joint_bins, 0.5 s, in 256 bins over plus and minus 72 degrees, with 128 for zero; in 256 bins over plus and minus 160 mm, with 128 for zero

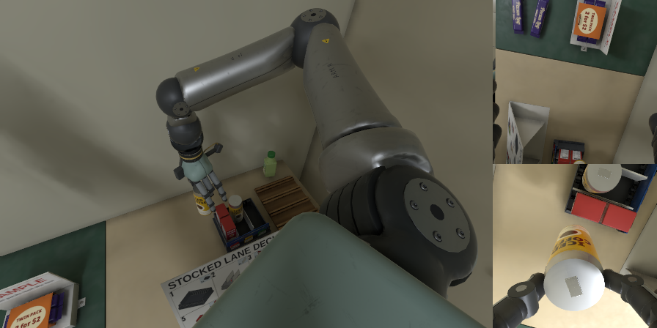R joints 110 45 -117 116 -73 7 -24, 474 -229 277, 0 0 -100, -100 -6 0, 43, tips 0 -31 145, 23 79 145, 0 29 147, -23 78 145. L joints 145 29 -134 94 -76 45 -52, 541 242 516, 0 0 -100, 97 -26 0, 126, tips 0 76 145, 23 -74 147, 0 -74 147, -23 -74 147. Torso joints 923. Base. Head -46 47. Camera 112 -57 799, 47 -48 -74, -72 -70 0

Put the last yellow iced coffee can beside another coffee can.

156 154 117 158 120 136 58 57 128 128 128 128 128 128 128 128 128 128 128 128 128 128 128 128 128 128 128 255 128 128 128 128 128 128 128 128 128 128 128 128 129 128 128 128 128 128
